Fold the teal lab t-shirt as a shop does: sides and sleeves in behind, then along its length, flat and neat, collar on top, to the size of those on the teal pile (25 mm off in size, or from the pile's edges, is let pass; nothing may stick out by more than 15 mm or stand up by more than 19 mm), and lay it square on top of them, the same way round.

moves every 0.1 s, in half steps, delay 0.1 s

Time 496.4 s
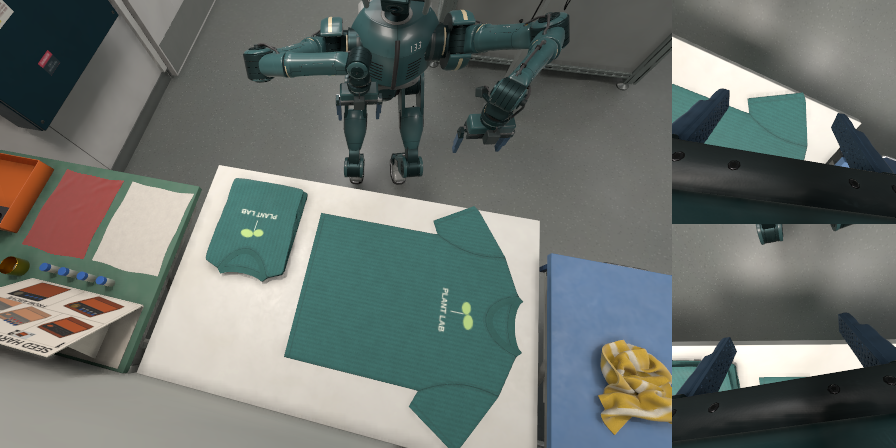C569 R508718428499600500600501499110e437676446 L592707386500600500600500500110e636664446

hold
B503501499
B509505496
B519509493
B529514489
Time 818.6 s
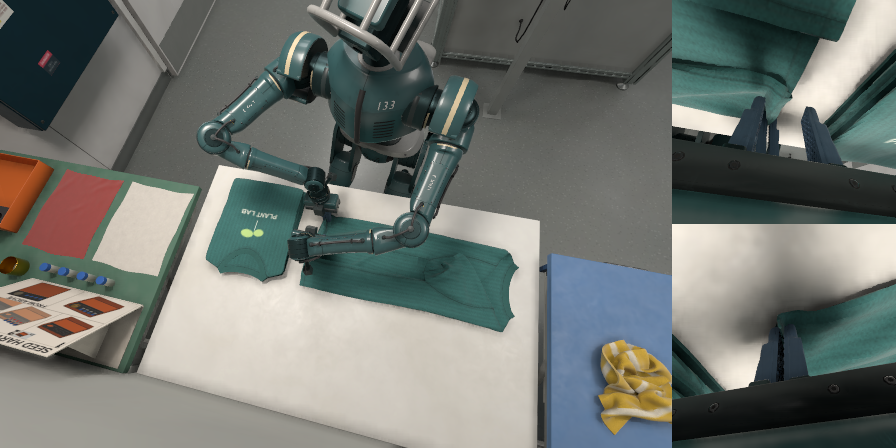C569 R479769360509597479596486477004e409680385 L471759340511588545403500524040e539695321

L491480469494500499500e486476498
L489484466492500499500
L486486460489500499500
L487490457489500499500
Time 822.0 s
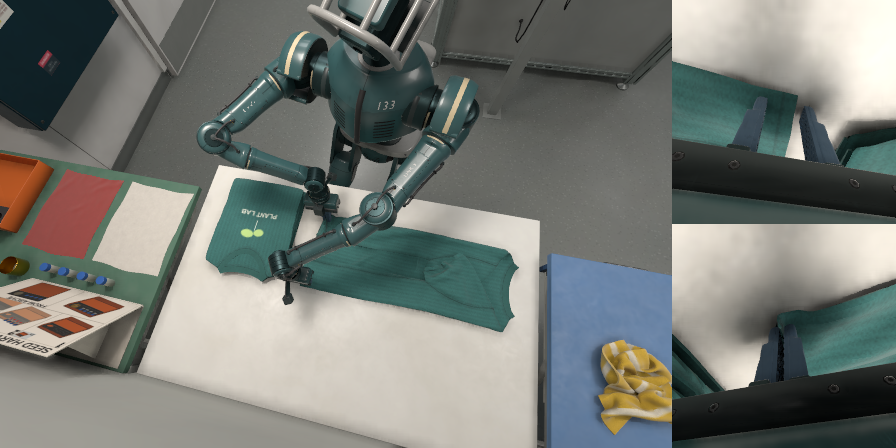C569 R479769360509597479596486477004e409680385 L459769304513599497404514523032e518692334

L506504498499500498491
L509502498
L509500498500500500492e510492487
L506500498
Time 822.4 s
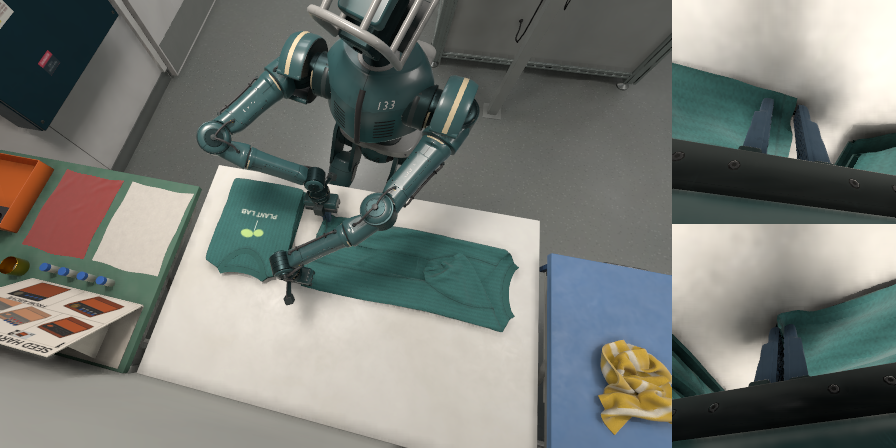C569 R479769360509597479596486477004e409680385 L461770304514599497404514523015e520692332

L506500498500500500495
L506502498
L508502497500500500497
L506502498
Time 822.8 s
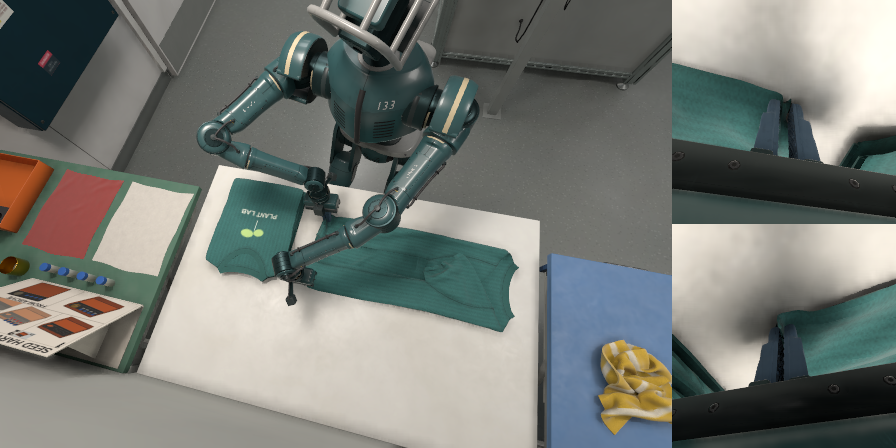C569 R479769360509597479596486477004e409680385 L462770303514599497404514523006e521691331

L507500499
L504500499
hold
hold
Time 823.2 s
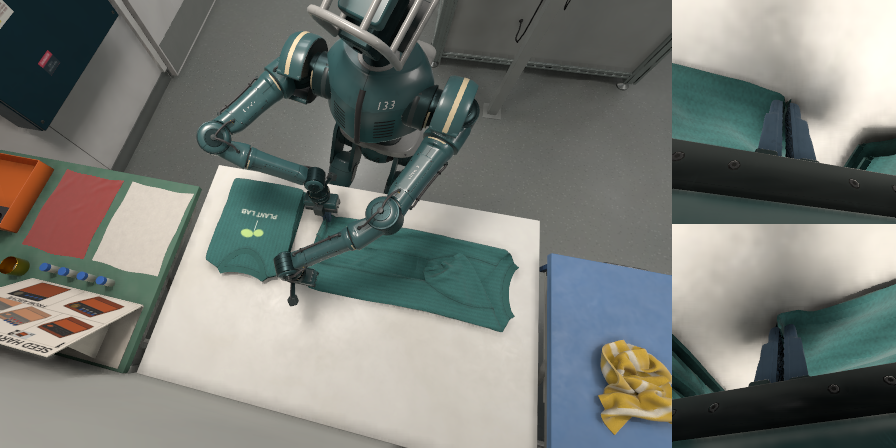C569 R479769360509597479596486477004e409680385 L463770303514599497404514523005e522691330

L500502500500500500495
hold
hold
L500500500
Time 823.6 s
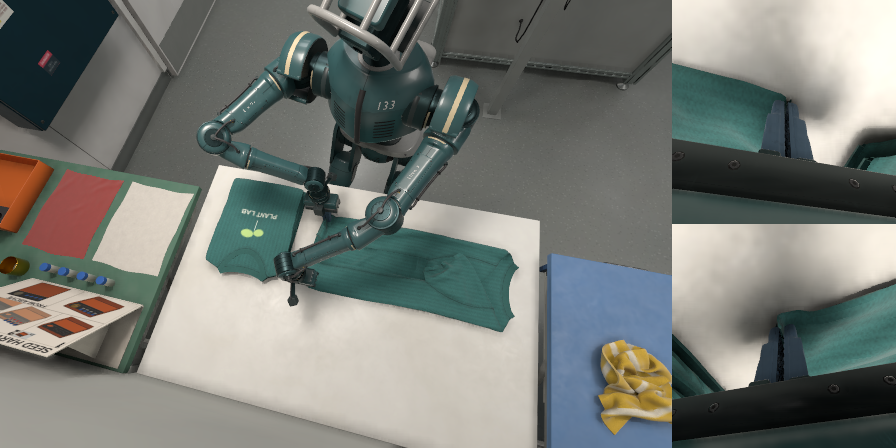C569 R479769360509597479596486477004e409680385 L463770303514599497404514523002e522691330

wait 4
R504488502500500497500 L504486499499500498500
R510474500501500494500 L509472498498500497500
R515462496499500493500 L513460497495500497500
R518458496499500493500e497472500 L516456498495500497500
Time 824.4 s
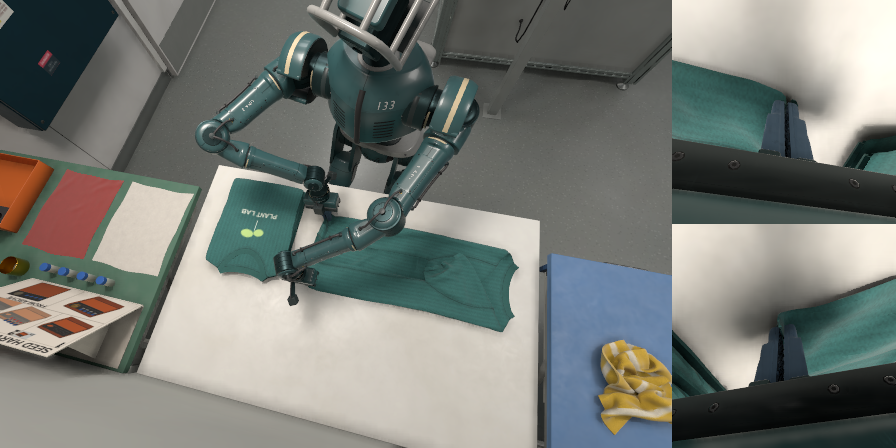C569 R480766360511597479596484477004e409678385 L464767303515599496404515523002e524690328

R519454495498500491500e496468501 L520452497496500498500
R523452494498500491500 L523450494496500501500e535460470
R526450495499500493500 L528448493496502501500
R528452493499498493500 L529450492496502501500
